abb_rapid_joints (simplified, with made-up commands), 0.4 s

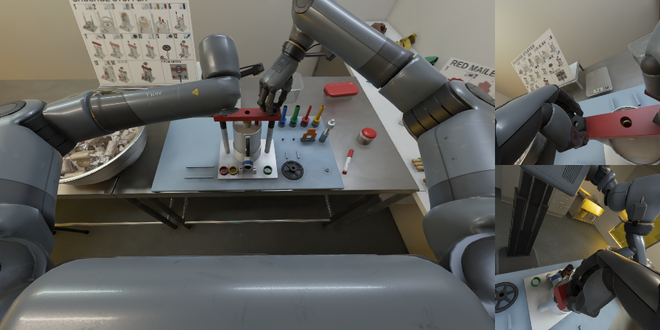R joints 71 44 -52 79 116 -96 -78, 570 -88 272, 0 1 -100, -62 78 1, 31, tips 17 23 124, 26 70 125, 6 69 125, -13 40 67. L joints 66 49 -65 118 45 -101 102, 570 78 271, 0 -2 -100, -90 -44 1, 30, tips 16 -22 124, 25 -68 126, 6 -70 125, -13 -40 67. Torso joints 772. Base. Head 0 58. Camera 120 -1 652, 52 0 -85, -1 -100 0
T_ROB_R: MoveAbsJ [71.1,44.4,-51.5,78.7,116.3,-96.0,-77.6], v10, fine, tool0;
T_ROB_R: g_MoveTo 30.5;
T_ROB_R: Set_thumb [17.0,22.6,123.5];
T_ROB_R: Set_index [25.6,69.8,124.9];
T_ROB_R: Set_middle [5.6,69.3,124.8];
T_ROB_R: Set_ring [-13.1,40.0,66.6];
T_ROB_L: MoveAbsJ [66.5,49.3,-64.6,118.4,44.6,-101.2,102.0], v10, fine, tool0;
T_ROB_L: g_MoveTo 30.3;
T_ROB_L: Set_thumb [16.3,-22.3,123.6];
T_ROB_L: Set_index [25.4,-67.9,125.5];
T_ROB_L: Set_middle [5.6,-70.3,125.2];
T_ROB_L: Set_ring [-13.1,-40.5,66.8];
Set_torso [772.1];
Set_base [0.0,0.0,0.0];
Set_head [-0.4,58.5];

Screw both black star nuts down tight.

T_ROB_R: MoveAbsJ [65.1,59.8,-53.6,101.3,106.5,-67.4,-34.9], v300, fine, tool0;
T_ROB_R: g_MoveTo 13.3;
T_ROB_R: Set_thumb [18.1,37.8,120.0];
T_ROB_R: Set_index [24.6,62.2,123.1];
T_ROB_R: Set_middle [5.6,62.3,122.1];
T_ROB_R: Set_ring [-13.1,40.0,63.6];
T_ROB_L: MoveAbsJ [62.2,62.0,-61.5,122.9,51.8,-70.6,61.1], v150, fine, tool0;
T_ROB_L: g_MoveTo 12.8;
T_ROB_L: Set_thumb [17.9,-38.6,119.8];
T_ROB_L: Set_index [24.8,-58.7,122.7];
T_ROB_L: Set_middle [5.6,-62.2,121.9];
T_ROB_L: Set_ring [-13.1,-40.4,64.3];
